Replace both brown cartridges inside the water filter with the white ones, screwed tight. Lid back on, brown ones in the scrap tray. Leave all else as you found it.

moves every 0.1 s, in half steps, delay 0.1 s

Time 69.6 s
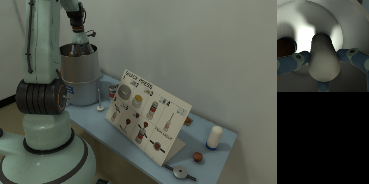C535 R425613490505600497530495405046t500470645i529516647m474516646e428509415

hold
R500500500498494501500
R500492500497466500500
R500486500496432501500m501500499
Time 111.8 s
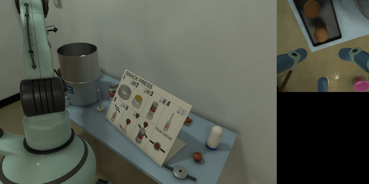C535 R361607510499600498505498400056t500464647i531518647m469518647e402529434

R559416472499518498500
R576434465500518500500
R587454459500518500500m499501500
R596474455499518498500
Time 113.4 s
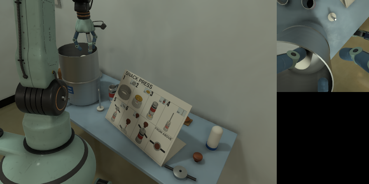C535 R442593473500600500445500416058t500463647i532518647m468519647e432500391

R602510453500524497500
R600510454500522497500
R602510453500522497500
R602510453499524498500
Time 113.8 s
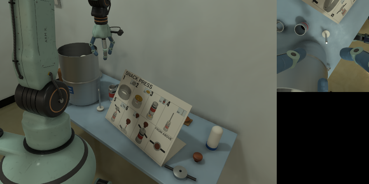C535 R464595463500600501431501427059t500463647i533519647m467519647e432499388

R603510455499524498500t500499500
R605510453499524496500
R605508453500522497500
R603508452500524497500
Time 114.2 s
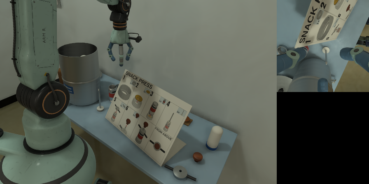C535 R486597452501600501419502441060t500462647i533519647m467519647e436500390

R602510453500526497500
R603510455500526497500
R603510455499528498500t500499500i501500500m499501500
R605510453499528498500
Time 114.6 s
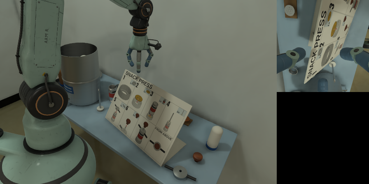C535 R508599442501600502409502458060t500462647i533519647m467519647e445502394

R605510453500528497500
R603510455500526497500
R603510455502524499500
R605512453502522499500
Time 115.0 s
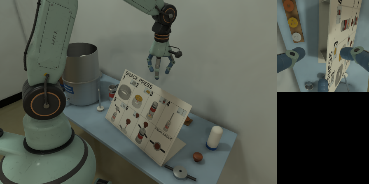C535 R530601432502600502403502477062t500461647i533519647m466520647e458506396

R605512453500520497500
R603510452500520497500
R603510452500518497500
R605512453500516500500
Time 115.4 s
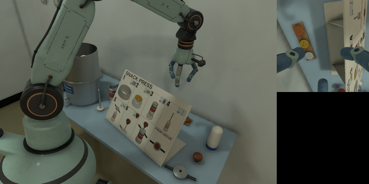C535 R553603422502600503400503492062t500461647i533519647m466520647e474514395

R603516455500514500500
R600524454500512497500
R594534456500510497500i501501500
R588552461500510497500
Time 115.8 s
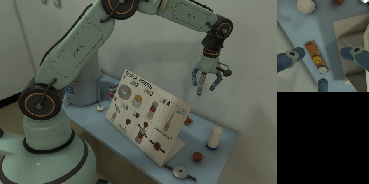C535 R575608411502600503400502503062t500461647i533519647m466520647e492527392

R580570467502512499500
R566584474502514499500
R551596482500514497500
R535598490500512497500
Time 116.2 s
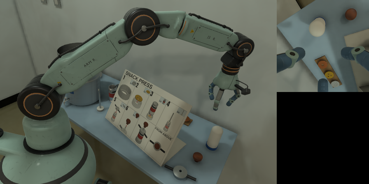C535 R591623404502600504401502512062t500461647i534520647m466520647e506544390

R520594497502512499500
R511574502502508499500
R506554501500504497500
R503526500
